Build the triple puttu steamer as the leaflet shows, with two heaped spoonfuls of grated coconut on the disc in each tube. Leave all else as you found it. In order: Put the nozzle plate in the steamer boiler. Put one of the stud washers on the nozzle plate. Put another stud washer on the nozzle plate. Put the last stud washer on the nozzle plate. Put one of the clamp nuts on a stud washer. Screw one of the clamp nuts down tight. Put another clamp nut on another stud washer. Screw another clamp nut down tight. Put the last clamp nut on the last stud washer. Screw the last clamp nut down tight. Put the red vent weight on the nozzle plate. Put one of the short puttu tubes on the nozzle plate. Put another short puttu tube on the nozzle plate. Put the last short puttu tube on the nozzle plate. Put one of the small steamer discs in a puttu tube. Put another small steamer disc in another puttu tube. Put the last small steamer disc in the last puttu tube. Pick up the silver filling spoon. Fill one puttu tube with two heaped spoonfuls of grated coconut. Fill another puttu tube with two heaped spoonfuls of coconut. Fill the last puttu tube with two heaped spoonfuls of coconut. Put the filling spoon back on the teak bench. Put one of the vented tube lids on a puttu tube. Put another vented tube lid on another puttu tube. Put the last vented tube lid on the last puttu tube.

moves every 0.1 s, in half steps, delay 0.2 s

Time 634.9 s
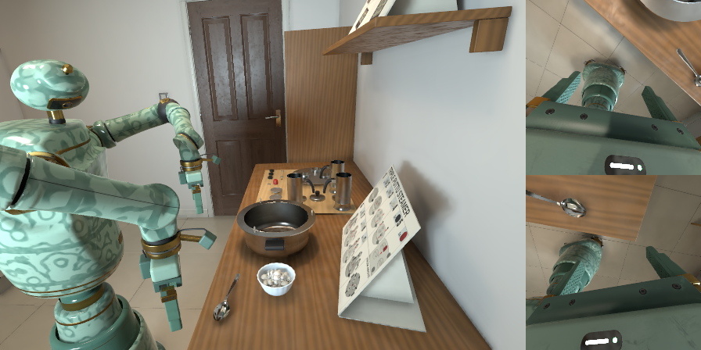C520 R449609363500600500533500406110e403516322 L440601467500600500533500406110e407528528

hold
B501501499
B503504495
B506508489
R500498502 L500500502 B509513483
B513517477
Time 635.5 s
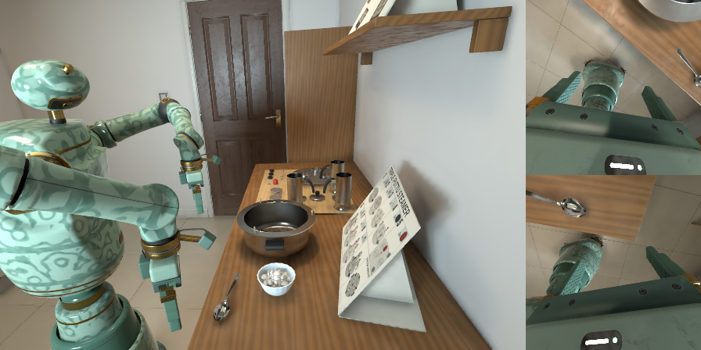C520 R448609363500600500532500405110e402516323 L441601467500600500532500405110e409528529

B516520472
B519523468
R500500500 B521527464
B524530459
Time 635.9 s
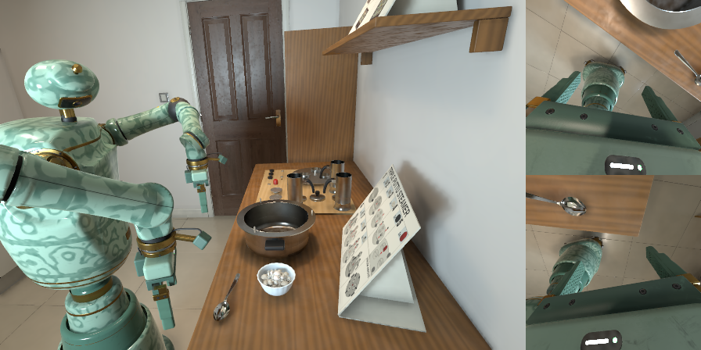C520 R445609365500600500523500403110e397516328 L447601469500600500523500403110e420528533

B526532456
B528534453
B529536450
B531538447
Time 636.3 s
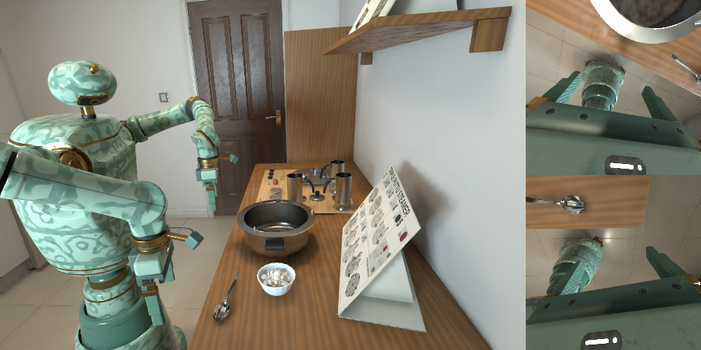C520 R441609369500600500510500400110e388516338 L457601471500600500510500400110e437528538

B531539447
B532539446
B532539446
B531539447
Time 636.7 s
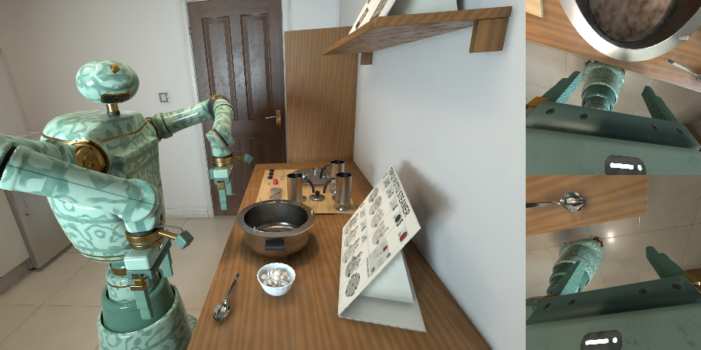C520 R436609373500600500493500400110e379516351 L469601472500600500494500400110e460528541

B531539447
B531537448
B529535451
B527534454
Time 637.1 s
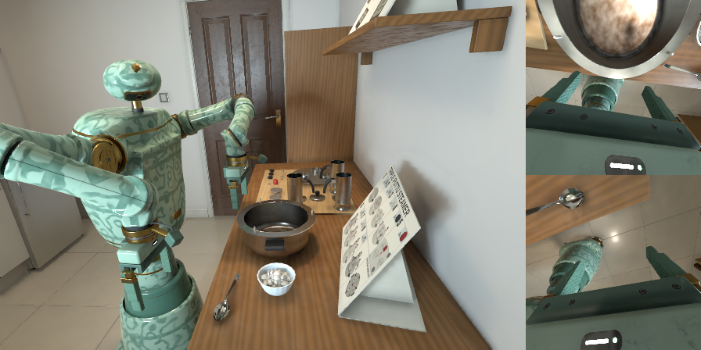C520 R433609379500600500478500402110e373516366 L480601471500600500478500402110e482528541

B525532457
B523529460
B521526465
B518523469
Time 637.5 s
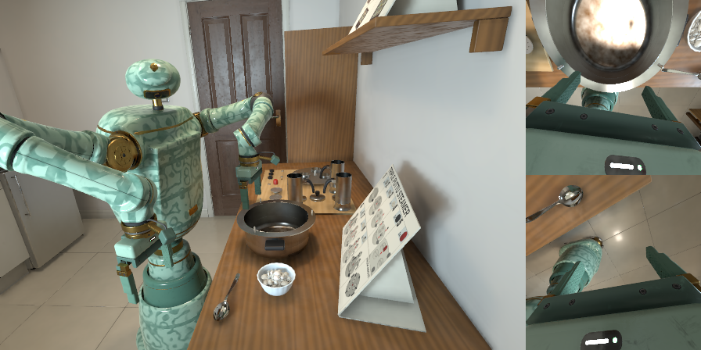C520 R431609383500600500467500406110e369516378 L488601470500600500467500405110e501528538

B515519473
B512515479
B509512485
B505508490
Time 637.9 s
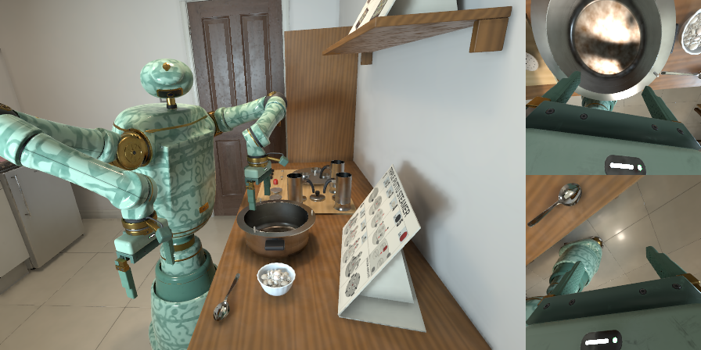C520 R430609386500600500460500408110e368516386 L494601468500600500460500408110e512528535

hold
hold
hold
hold
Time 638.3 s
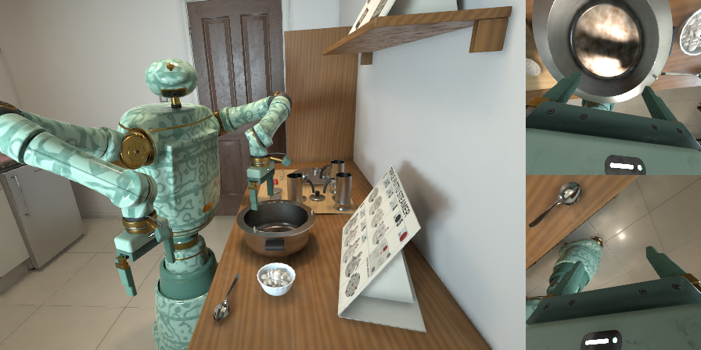C520 R429609386500600500458500409110e368516388 L495601467500600500458500409110e514528534

hold
hold
hold
L508492525
L518484554500496500500
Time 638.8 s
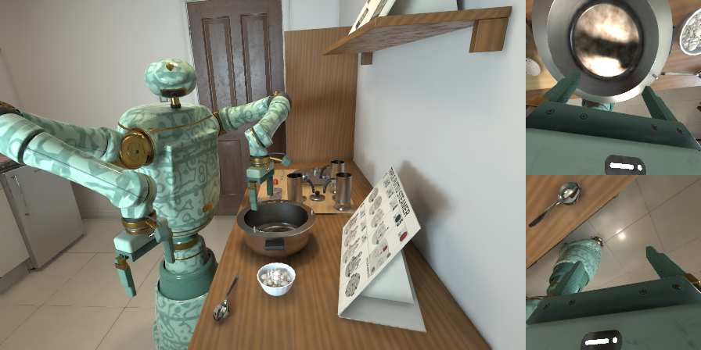C520 R429609386500600500458500409110e368516388 L495601467500600500458500409110e514528534

L527474586500492500500
L535468609500490500500
L540464624500488500500
L540464626502486500500
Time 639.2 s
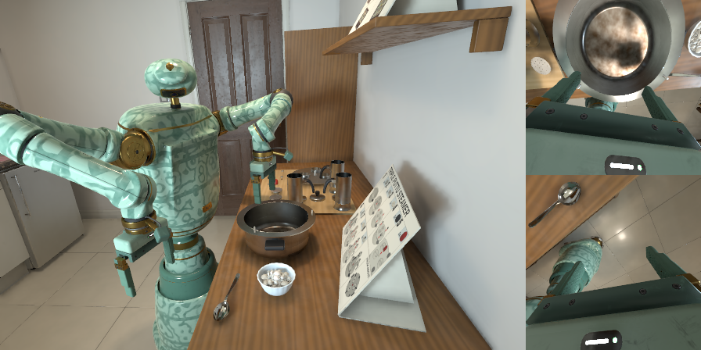C520 R429609386500600500458500409110e368516388 L499598480501600500462500408110e518524551

L540462626502484500500
L542462628502484500500
L540464626502486500500
L540464626502486500500
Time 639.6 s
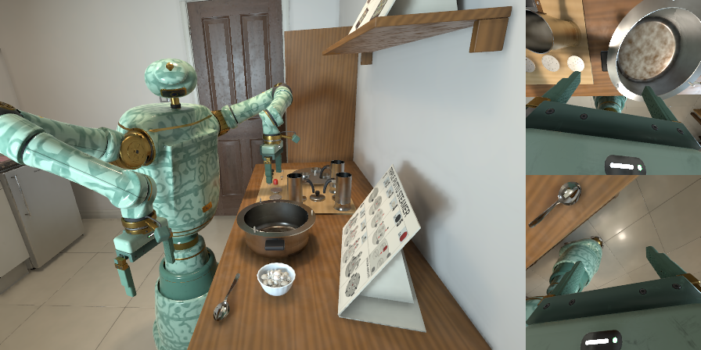C520 R429609386500600500458500409110e368516388 L508590507501600499472499404110e516521581

L542462626502486500500
L542462626502486500500
L540462624502486500500
L537466615504486500500
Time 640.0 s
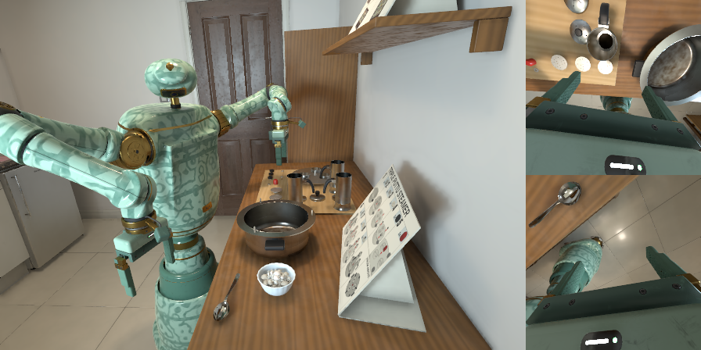C520 R429609386500600500458500409110e368516388 L517581537500600499483499402110e505524608

L529474587504490500500
L520482556502492500500
L512490531
L507494517
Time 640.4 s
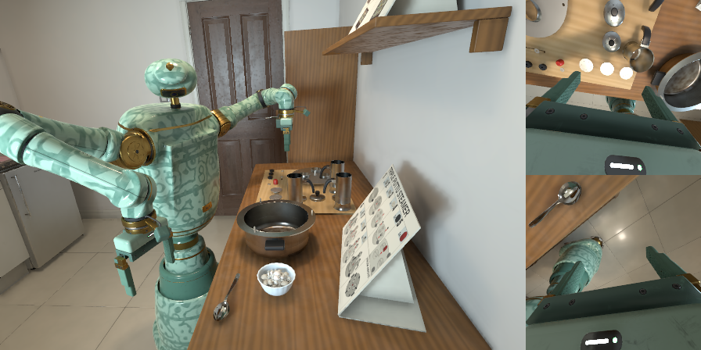C520 R429609386500600500458500409110e368516388 L523576555500600499490499400110e495531621

hold
hold
hold
hold
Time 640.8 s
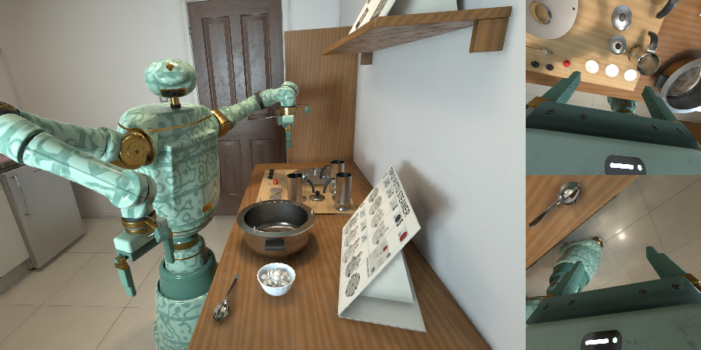C520 R429609386500600500458500409110e368516388 L524575557500600500491500400110e494531622

hold
R504496500500518500500 L512502523500496500500
R508492499500540500500 L526508546500490500460
R514490497500556500500 L541528569500478500460
R516488497500568500500 L549550586500466500460
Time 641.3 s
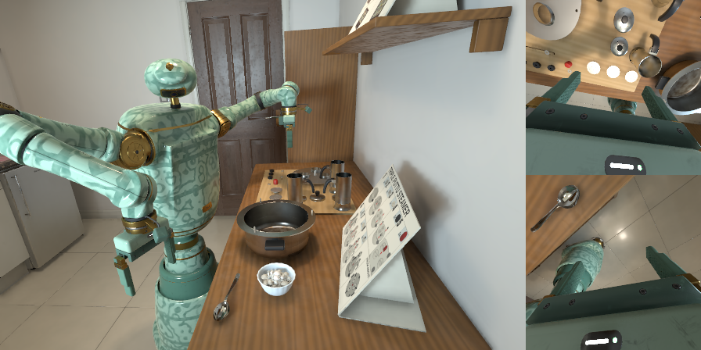C520 R431608386500600500442500419110e368517388 L528577564500600499496499400075e492534624

R516488495500572500500 L555566595502458500463
R516486495500574500500 L557570597502456498500
R518488495500574498500 L557572593502454498500
R518488497500574498500 L557576593500454498500
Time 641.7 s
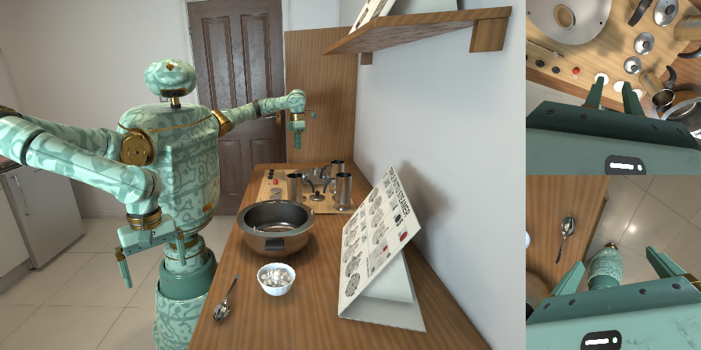C520 R434605385499600500408500460110e369518386 L539591583500600499526500403033e487545630

R516488497500574500500 L555578593500454498500
R516486495500574500500 L555578595502454500500
R516486495500572500500e507514493 L555578591502454500500
R516488495500570500500 L555580589500454498500
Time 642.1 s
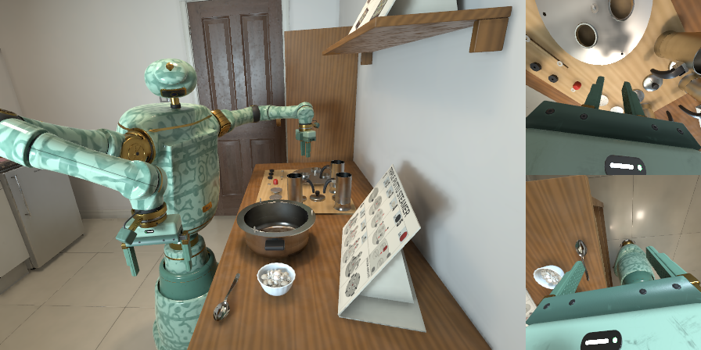C520 R438603384500600500401500513110e371520385 L551607603499600500557500418033e485549631

R512492497500558500500 L553578586500456496500e530500480
R510492499500544500500 L550574580502458498500
R506496498500524500500 L537558559502470498500
R502498498e502500498 L525536534500484496500e524508482
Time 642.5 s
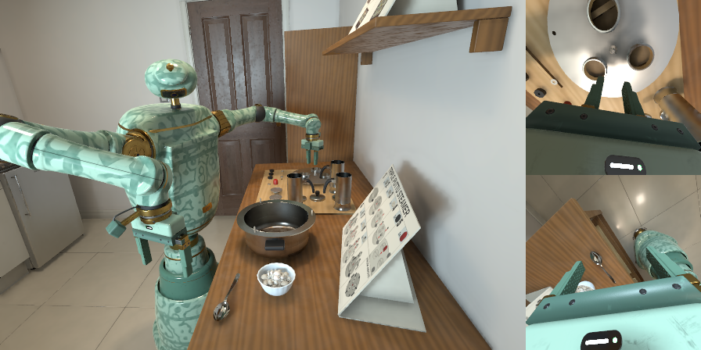C520 R441601384500600500412500548110e372522384 L560622619499600500577501437033e492548627

Re498498498 L513520519
R498498500500500498500 L505512510
hold
hold
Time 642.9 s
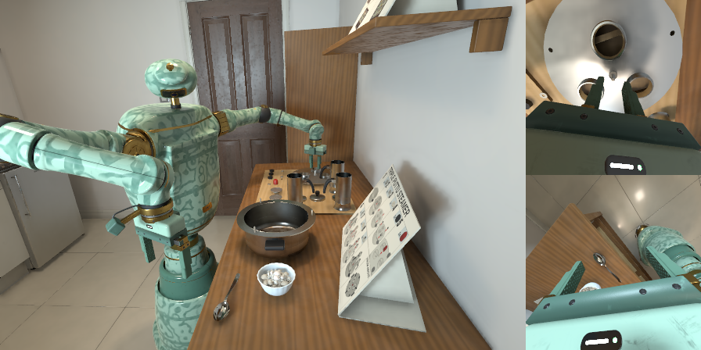C520 R441601383500600500414500551110e373522384 L563628625500600500582500442033e495548624

L500498500500498500500
hold
L500498500500500500500
hold
